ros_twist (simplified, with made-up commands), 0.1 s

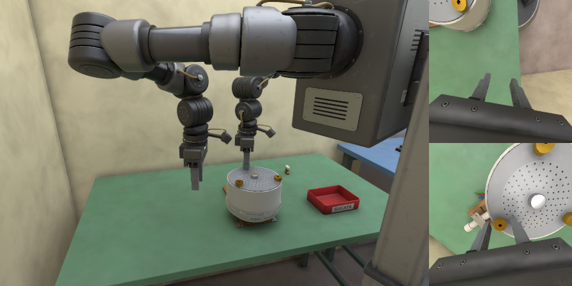R 415 24 178, 0 0 -100, -69 72 0, 42. L 347 298 227, 0 0 -100, -69 72 0, 42. Base. Camera -210 676 596, 73 -58 -35, -62 -78 0

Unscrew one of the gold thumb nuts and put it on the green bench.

right_twist: {linear: {x: 0.000, y: 0.000, z: 0.000}, angular: {x: 0.00, y: 0.00, z: 0.00}}
right_gripper: {position: 0.002}
left_twist: {linear: {x: 0.000, y: 0.000, z: 0.000}, angular: {x: 0.00, y: 0.00, z: 0.00}}
left_gripper: {position: 0.042}
cmd_vel: {linear: {x: 0.000, y: 0.000}, angular: {z: 0.00}}
